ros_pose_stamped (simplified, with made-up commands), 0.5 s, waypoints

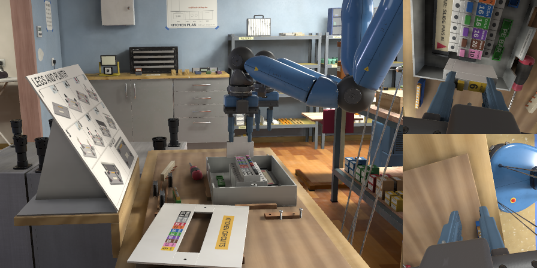R 365 -227 115, 0 0 -100, -100 7 0, 29. L 477 12 133, 2 -1 -100, 100 0 2, 41. Base. Camera 645 1301 414, -4 -98 -20, -100 5 -1
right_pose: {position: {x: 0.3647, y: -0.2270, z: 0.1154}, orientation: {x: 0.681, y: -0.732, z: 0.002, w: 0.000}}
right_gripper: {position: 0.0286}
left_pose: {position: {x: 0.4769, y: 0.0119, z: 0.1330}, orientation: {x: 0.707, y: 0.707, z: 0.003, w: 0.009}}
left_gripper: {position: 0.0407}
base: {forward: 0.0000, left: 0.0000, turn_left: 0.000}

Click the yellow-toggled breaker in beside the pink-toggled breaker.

right_pose: {position: {x: 0.3641, y: -0.2261, z: 0.1158}, orientation: {x: 0.681, y: -0.732, z: 0.002, w: 0.000}}
left_pose: {position: {x: 0.4744, y: 0.0167, z: 0.1002}, orientation: {x: 0.706, y: 0.708, z: -0.002, w: 0.002}}
left_gripper: {position: 0.0308}
